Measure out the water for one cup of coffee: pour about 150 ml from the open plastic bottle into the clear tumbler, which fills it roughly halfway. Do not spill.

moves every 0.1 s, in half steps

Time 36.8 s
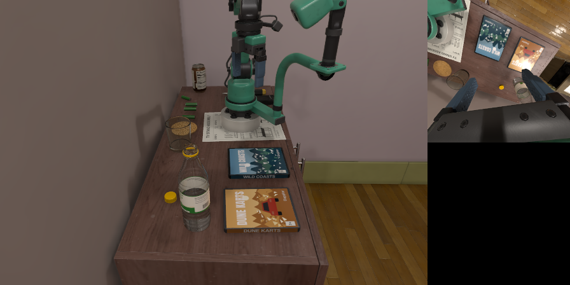C532 R517562416500600500551500414076

hold
R498502498498500502500
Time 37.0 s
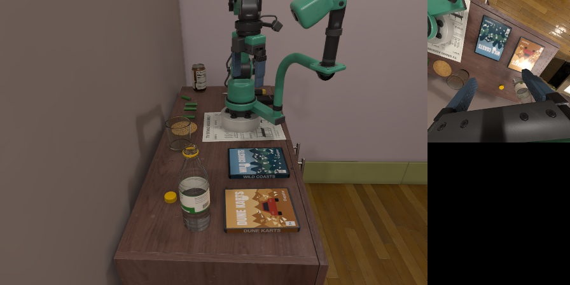C532 R517562415500600500551500414076

R496508494496500504500
R491518484494500510500
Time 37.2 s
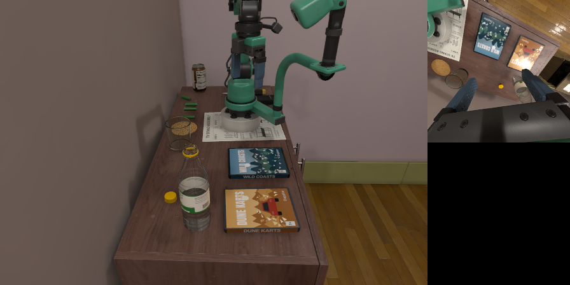C532 R516563415498600498551499414076

R487528475491498516500
R482536467485498523500
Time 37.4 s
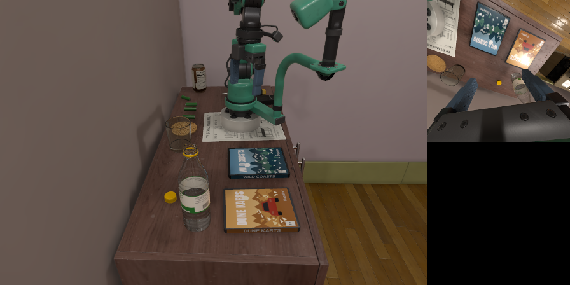C532 R515566412491599494552500414076

R478542463481498527500
R476546457481498531500
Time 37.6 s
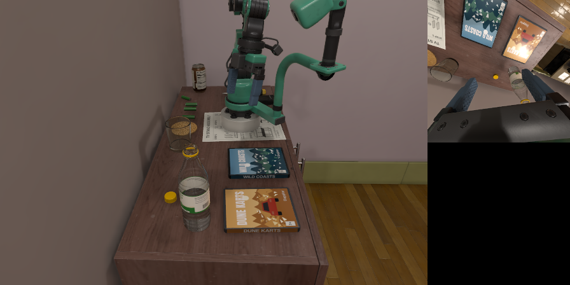C532 R512571407481597487552499415076

R476546457481498531500
R476546459481498529500
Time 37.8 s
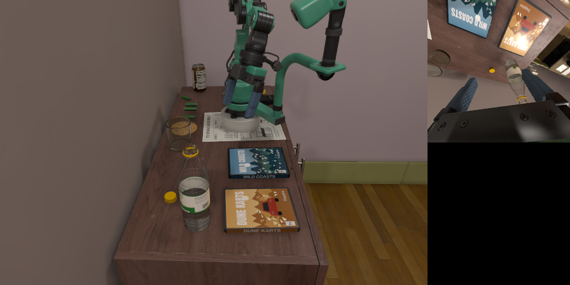C532 R510576403470593481553499415076

R476544459481498529500
R476544457481498529500
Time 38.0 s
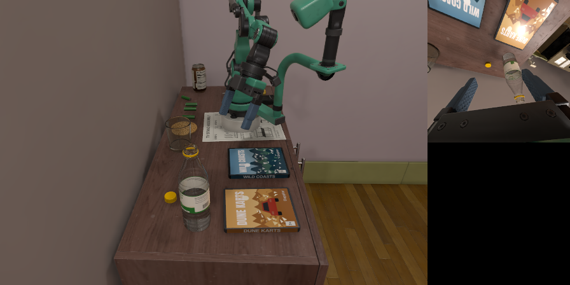C532 R507581398461588474554499416076

R476544457481500531500
R476544459481498531500
